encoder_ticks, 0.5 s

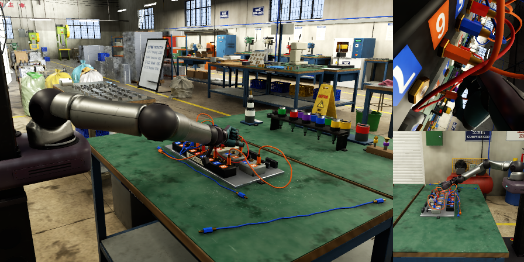R joints 53 92 70 85 -19 -12 -145, 763 -62 93, 89 -30 -35, 32 95 -1, 0, tips 16 37 106, 19 53 108, 6 45 63, -10 43 56, -22 42 51. Torso joints 721. Base. Camera -91 -1014 510, 53 80 -27, 84 -55 0
2656,3095,2840,3013,1826,1916,400,0,16,37,106,19,53,108,6,45,63,-10,43,56,-22,42,51,721,0,0,2048

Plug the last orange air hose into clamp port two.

2625,2987,2759,2997,1949,1990,479,0,21,62,88,24,30,90,6,45,63,-10,43,56,-22,42,51,720,0,0,2048
